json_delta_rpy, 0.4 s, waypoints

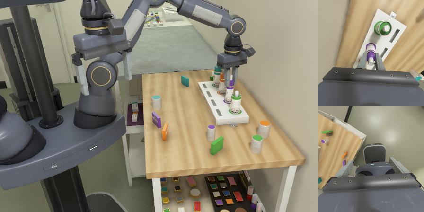R 374 57 309, 0 0 -100, 0 -100 0, 110. L 330 620 114, 1 -1 -100, -27 -96 1, 23. Base. Camera 925 -224 564, -69 54 -48, 64 76 -5

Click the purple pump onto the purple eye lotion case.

{"right": {"position": {"x": -0.7, "y": -0.8, "z": 0.7}, "rotation": {"roll": 0.1, "pitch": -0.1, "yaw": 0.0}}, "left": {"position": {"x": 0.4, "y": -1.4, "z": 10.3}, "grip": 0.00}}
